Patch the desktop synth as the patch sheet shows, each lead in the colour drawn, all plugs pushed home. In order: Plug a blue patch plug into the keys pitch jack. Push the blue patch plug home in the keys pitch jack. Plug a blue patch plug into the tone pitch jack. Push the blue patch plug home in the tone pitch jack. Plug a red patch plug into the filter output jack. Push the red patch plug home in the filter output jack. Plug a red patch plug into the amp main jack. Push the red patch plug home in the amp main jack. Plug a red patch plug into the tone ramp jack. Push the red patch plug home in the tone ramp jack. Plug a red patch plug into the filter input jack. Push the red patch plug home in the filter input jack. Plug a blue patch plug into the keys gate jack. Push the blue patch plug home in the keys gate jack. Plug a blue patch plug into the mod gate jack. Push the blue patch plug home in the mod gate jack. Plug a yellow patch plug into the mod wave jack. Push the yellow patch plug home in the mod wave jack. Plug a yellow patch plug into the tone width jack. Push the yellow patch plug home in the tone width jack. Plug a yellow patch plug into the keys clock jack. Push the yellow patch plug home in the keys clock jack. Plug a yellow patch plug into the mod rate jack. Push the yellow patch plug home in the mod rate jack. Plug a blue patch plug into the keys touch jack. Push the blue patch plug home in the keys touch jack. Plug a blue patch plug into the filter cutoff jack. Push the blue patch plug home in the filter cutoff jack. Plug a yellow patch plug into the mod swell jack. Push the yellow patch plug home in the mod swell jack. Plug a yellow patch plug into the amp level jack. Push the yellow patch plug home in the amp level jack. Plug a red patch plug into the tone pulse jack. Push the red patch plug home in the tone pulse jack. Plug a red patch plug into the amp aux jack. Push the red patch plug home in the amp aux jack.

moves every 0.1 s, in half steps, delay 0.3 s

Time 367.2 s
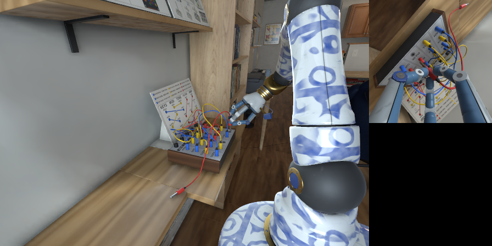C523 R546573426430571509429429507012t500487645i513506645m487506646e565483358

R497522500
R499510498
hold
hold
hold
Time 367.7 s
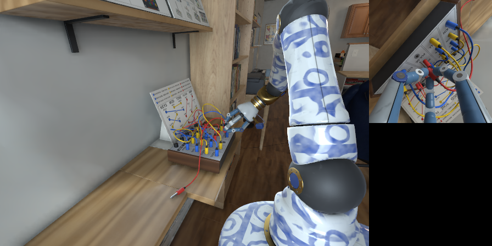C523 R544582428430571510430429507012t500487645i513506645m487506646e564485363

hold
R500510500501500507500
R503520500501500514500
R504524502501500514500
R501522502502500509500
R500520500501500504500
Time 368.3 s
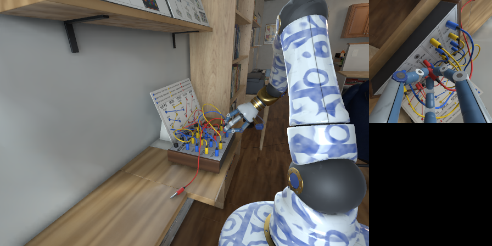C523 R544584428427567510433426507012t500487645i513506645m487506646e566487365

R500520500
R500518500
R500514500
R500508500
hold
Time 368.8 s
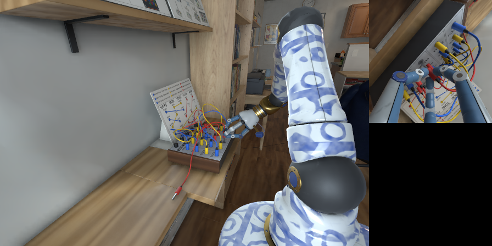C523 R544589428424564510437423506012t500487645i513506645m487506646e568491370

hold
hold
Rm502500499
Rt500497501i500501500m500501500
Rt500495501i503502501m497503501
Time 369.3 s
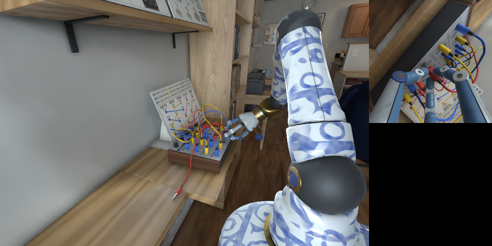C523 R544590428424564510437423506012t500487645i513507645m487507646e568491370

Rt500494501i504503501m496503501
hold
hold
R499498498499500493500
R496496501498500478500
R492494499494500464500
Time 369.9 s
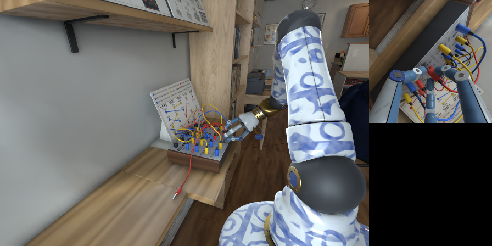C523 R544590428424564510437423506022t500481646i517510646m483510647e568491370

R489494499491500453500
R488494501492500448500
R488492501492500448500
R488492501492500448500e435492472
R488494501494500447500
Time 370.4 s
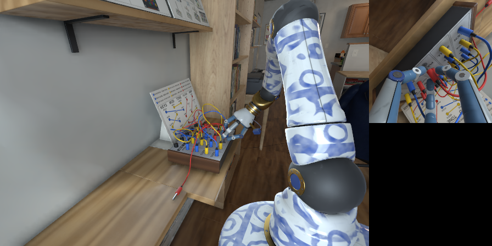C523 R543590428445583507417444509023t500480646i517510647m483510647e557485362

R487494503493500449500
R490496503494502454500
R494498502496502465500t500505500i496497500m505497500
R496498501498500481500
Rt500505500i496498500m505497500
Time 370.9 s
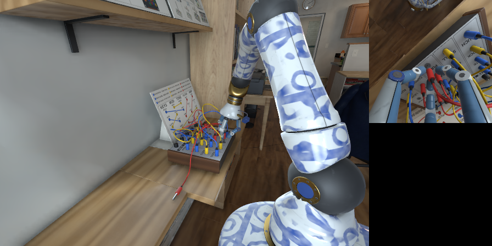C523 R541588428488599502401488511023t500480646i517510647m483510647e542485357

Rt500505500i495498500m505497500
Rt500505500i495498500m505497500
Rt500499500i495497500m503498500
Rt500510495i487492492m514492491
Rt500522486i474484479m528484478
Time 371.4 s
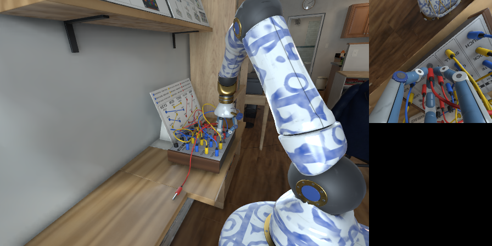C523 R541588428500600501401500511011t500486647i512507647m488507647e538486357

Rt500532477i464480465m537480464
Rt500531478i465480466
R500502500t500529479i466480467m535480466
R500510500t500529480
R500516500
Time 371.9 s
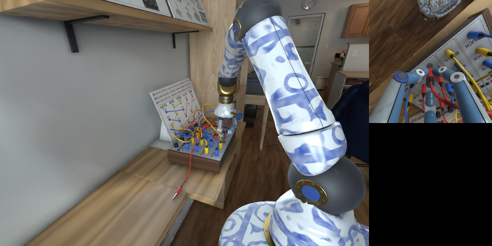C523 R541588428500600501401500511007t500488645i510506646m491505646e538486357

R502522499
R502528499
R500526500
R499530498
R499530498
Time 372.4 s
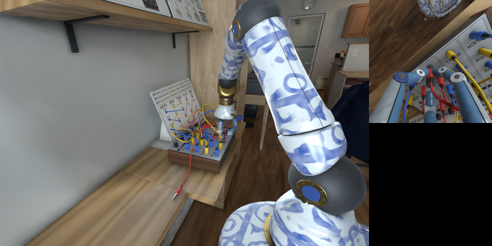C523 R541591428500600501401500511006t500488645i510506646m490504646e538487358

R499522498
hold
R499520498497500500500
hold
hold
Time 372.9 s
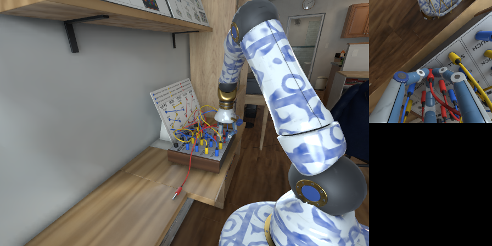C523 R541594428500600501401500511006t500488645i510506645m490504646e538487359

R500508500500500500500
R500500500t500522486i473484478m529484477
R500498500t500508496i490494494m511494494
Rt500499500i499500500m500499500
Rt500499500i501500500m499500500
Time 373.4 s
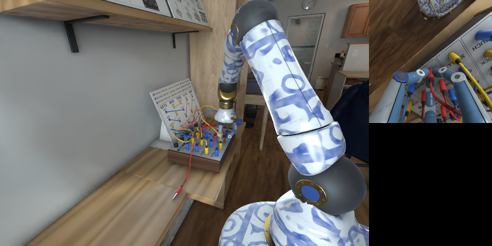C523 R541594428500600501401500511007t500488645i510506645m490504646e538487359

Rt500499499i501500499m499501499
Rt500499499i501501499m499501499
Rt500495500i504502500m495503500
Rt500493500i505503500m494505500
Rt500496501i505502501m495504501
Ri503501501
Rt500499501i503501501
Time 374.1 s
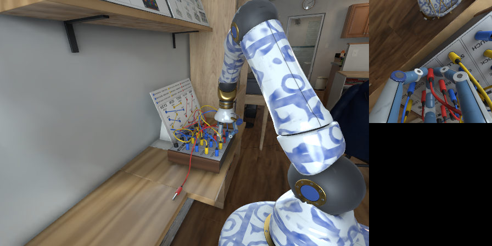C523 R541594428500600501401500511017t500483645i514509646m485507646e538487359

R503496500501500504500
R503490500502500509500i502501501
R507482499502500519500
R509476498503500530500
R512474499506500543500
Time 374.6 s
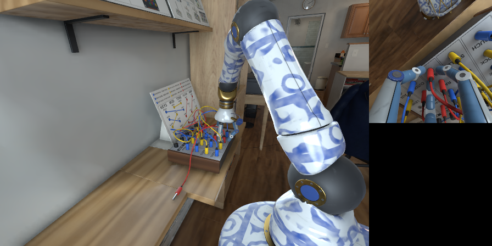C523 R541593429498600501401498511026t500479646i518511647m482510647e540487359

R513474497508500552500
R516472498509500554500i499500499
R520468497508498552500
R530454497506498543500
R539440495506500533500
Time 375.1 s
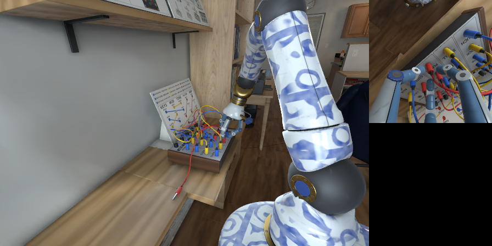C523 R543587428463593506408463511027t500479647i519511647m482510647e555483358

R544420485503500520500
R547402479499500511500
R544394475489504506500
R537396473478508504500
R521408468461512505500
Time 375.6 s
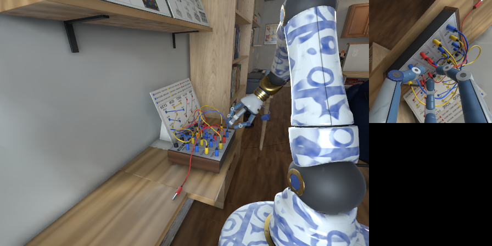C523 R552570426437577510423437508026t500479647i518511646m482510647e565480353

R500426462445518505500
R473454453433522502500
R446478444426524500500
R425494437425526495500
R414504430426526490500
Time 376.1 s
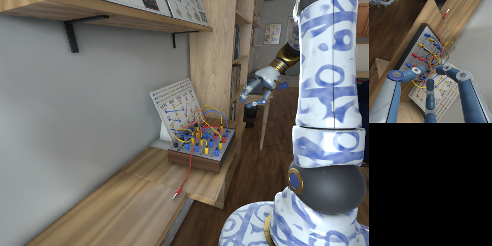C523 R557545417435575494429441538026t500479647i518511646m482510647e565478348

R409508426425526482500
R406510429426524477500
R407522433427524468500
R410536441430524463500e457508513
R413556454435524459500
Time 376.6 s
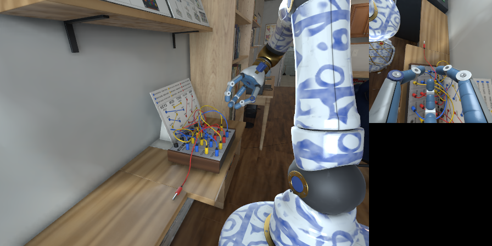C523 R536544397436566461441490580026t500479647i518511646m482510647e559477346

R417574466441524454500
R422588475453526450500
R427594478465528449500
R431598480475532449500
R436600484482534448500
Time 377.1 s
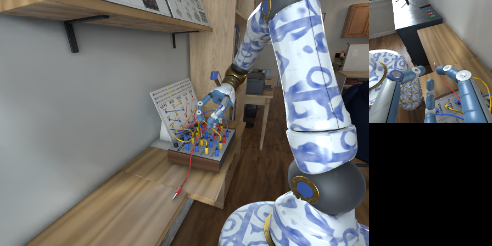C523 R511561383449559437476561576026t500479647i518511646m482510647e546482353

R453600489487534451500
R469596496491530459500
R486584501495522471500
R497568505498514481500
R501544504500506490500
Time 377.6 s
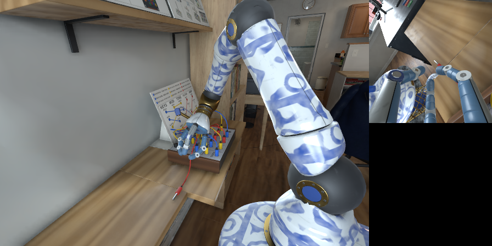C523 R497585379459567438523573564026t500479647i518511646m482510647e531490359

R501524504
R501510502
hold
R500500500
hold
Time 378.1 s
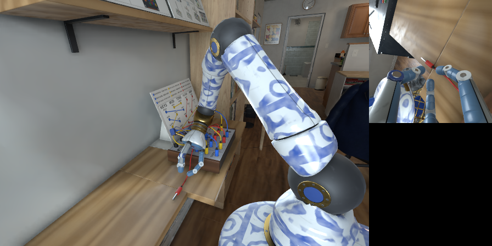C523 R496599380462570440538571559026t500479647i518511646m482510647e527495363

hold
R495506487500496500500
R489512473500490500500
R484518464502488499500
R482520461502486499500
R483520465500488500500
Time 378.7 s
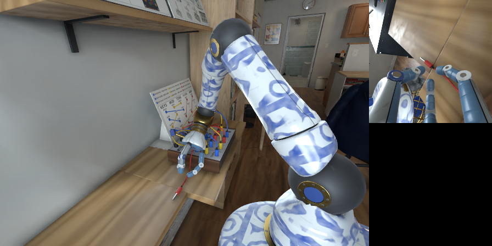C523 R495600378464570439536571560026t500479647i518511646m482510647e526495362

R487522474500492500500
R495524487500494500500
R496522495
R497520500
R500516500
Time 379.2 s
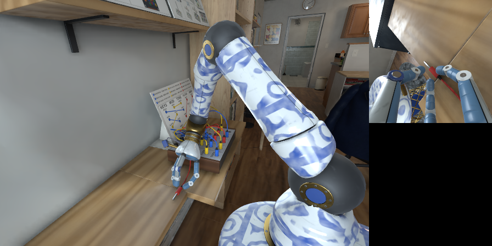C523 R492606370470571436530570564026t500479647i518511646m482510647e521497361

R500512500t500503500i499501501m502502501
R499510498t500508500i494500502m504502501
Rt500505500i492500502
Rt500505500i496503502m504503502
Rt500501500i498504501m504503502
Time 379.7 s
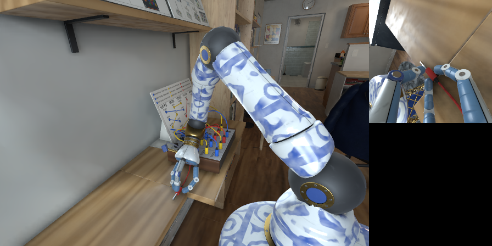C523 R492609370471571436529571564021t500480647i517505645m483504645e521499363

Rt500503499i496503499m503504500
Rt500504498i495502499m503504499
R499502498
R499500498
R499500498t500502499
R500498500
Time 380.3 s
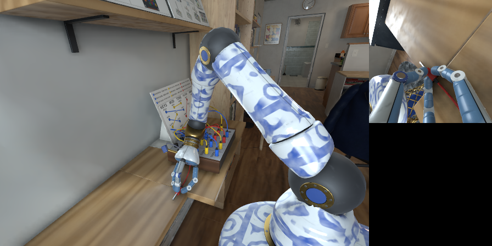C523 R492609370471571436529571564011t500486646i512503646m486503645e521499363

R500488500m504502499
R500474500
R502460499i496500498
R502454499t500501500
R502470499
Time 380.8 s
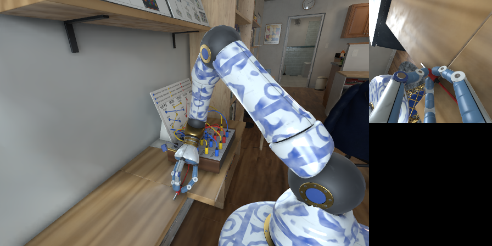C523 R491605369471571436530570564011t500487646i512505647m486506646e522497361

R500490500
hold
hold
R500492500
R500482500501500502500
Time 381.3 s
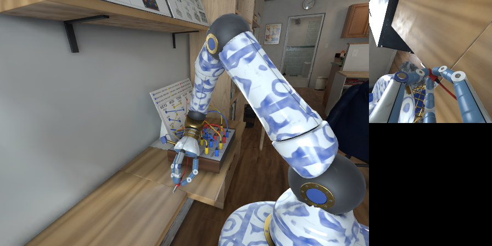C523 R492600369471571436530570564011t500488646i512505646m486506646e524493358

R503468500502496503500
R510452500503492508500
R529442498504486512500
R550436496508482517500
R575440495509476521500
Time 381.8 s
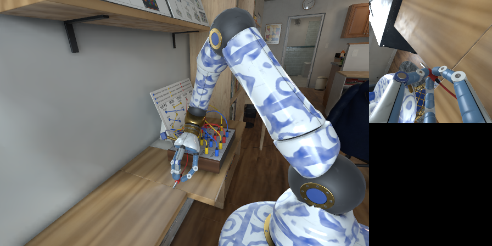C523 R493592369470571436524570567011t500488646i512505646m486506646e527490355

R593444493510472523500
R605446494511472524500
R609450493514472525500
R605454504517472525500
R597460520524474527500
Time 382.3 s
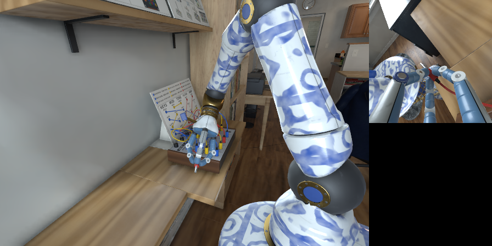C523 R513577368470571437497566575011t500488646i512505646m486506646e543479346

R587472546532476528500
R574484569538476529500
R565492589543476529500
R559498601547478527500
R557500608551478526500
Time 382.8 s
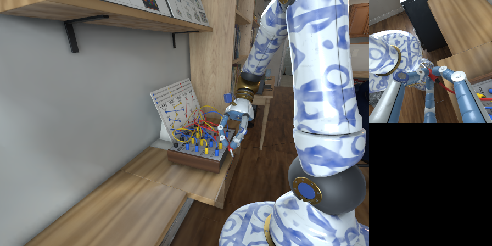C523 R538568377463577449463538585011t500488646i512505646m486506646e555476341

R554500608550478525500
R557500608551478523500
R557502608553478522500
R557500608556478520500
R554500608556480517500e528528549
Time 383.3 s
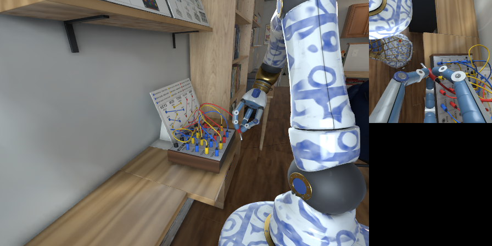C523 R553568406450583476441489580011t500488646i512505646m486506646e559480352

R546502607557480514500
R529504605557480514500
R502508597551484510500
R478514588545488508500
R463528570532492505500
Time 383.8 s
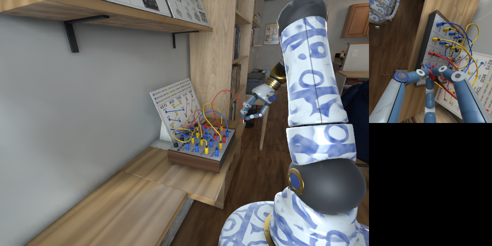C523 R564568436439579505433445549011t500488646i512505646m486506646e567488366

R461540551520496502500
R472546532
R485546517
R495536507
R498524501
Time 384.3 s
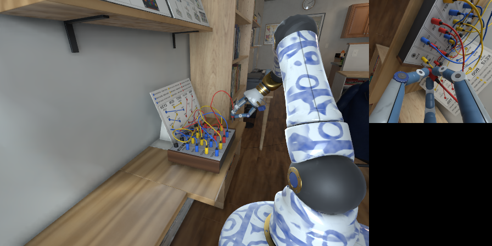C523 R556577453435574518432433529011t500488646i512505646m486506646e568495374

R500512500501500502500
R500502500
hold
hold
hold
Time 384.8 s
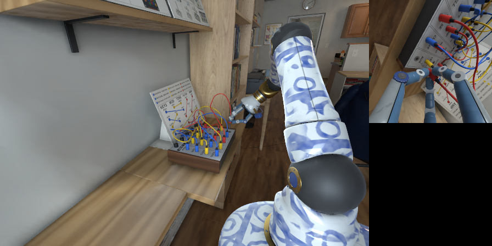C523 R556582453434573519433432529011t500488646i512505646m486506646e568497376

R500510500500500497500
R499518498
R499522498500500497500
R500522500
R500520500
R500520500
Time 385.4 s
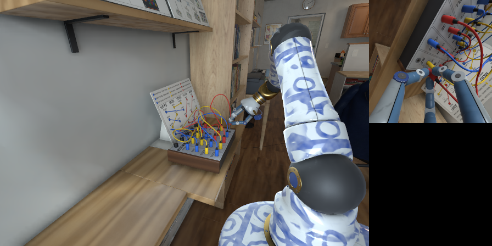C523 R556585453436574519431433528011t500488646i512505646m486506646e568497377

R500516500
R500512500
R500508500
hold
hold
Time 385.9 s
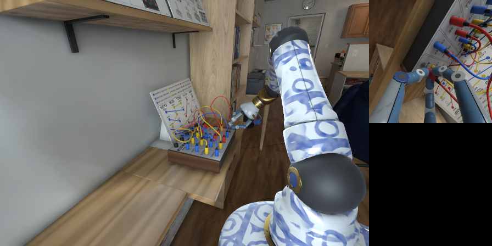C523 R556590453436574519431433528011t500488646i512505646m486506646e568499378

hold
Rt500499500m503499499
Rt500497500i500501499m501500499
Rt500494501i503503500m498502500
Rt500493501i505504501m497503501
Ri504504501
hold
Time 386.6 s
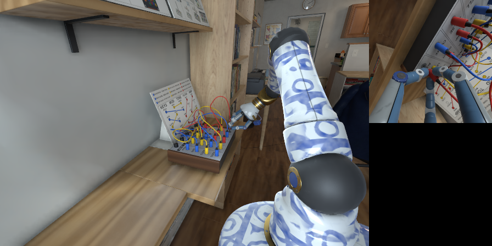C523 R556590453436574519431433528015t500485646i513507646m485508646e568499379

R497498500497500492500i501501500
R494496502491500476500
R491494502489500463500
R490492503486500453500e427492491
R489492506484502447500
